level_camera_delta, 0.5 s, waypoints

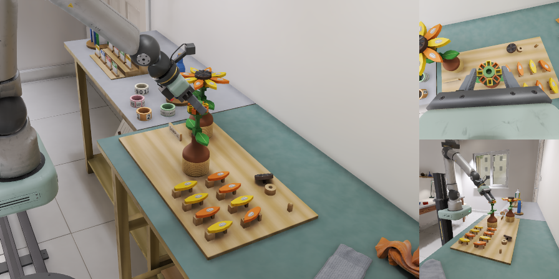R -6 585 1147, 60 76 26, 39 0 -92, 56. Base. Camera 816, 2 52 85, 100 -5 0

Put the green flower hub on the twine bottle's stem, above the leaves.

R500519500500501501490 B500500500
